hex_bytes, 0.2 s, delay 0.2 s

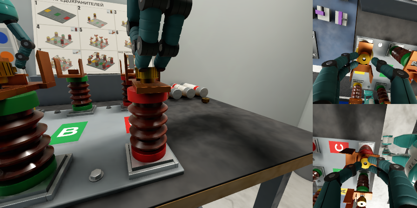R -12 -10 159, -1 100 2, 42 2 -91, 14, tips 0 -15 144, 12 14 146, -12 16 146. L -361 -10 311, 1 100 -1, 91 -1 41, 29, tips 0 23 146, 12 -22 146, -12 -23 147. Base. Camera 142, 0 29 96, 100 0 0

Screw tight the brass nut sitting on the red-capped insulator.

7F78027C77FD8003D4D6A8007D07FF8008257FF800825800800800800800800800C5A800800800800800800800800800800800800
